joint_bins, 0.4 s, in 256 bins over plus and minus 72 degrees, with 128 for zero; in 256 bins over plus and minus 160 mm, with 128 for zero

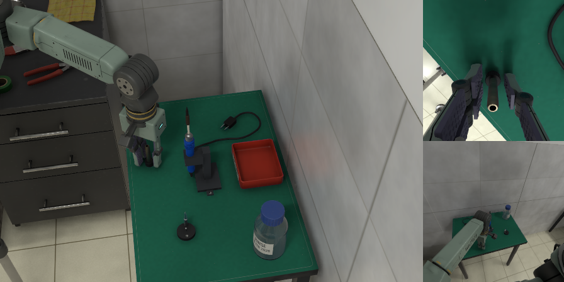R joints -96 87 96 133 97 88 81, 530 171 26, 0 0 -100, 87 -49 0, 29. Torso joints 510. Camera 619 -687 1020, 4 67 -74, 100 -8 -2

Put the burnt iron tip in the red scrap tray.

128 136 111 129 111 135 127 61 128
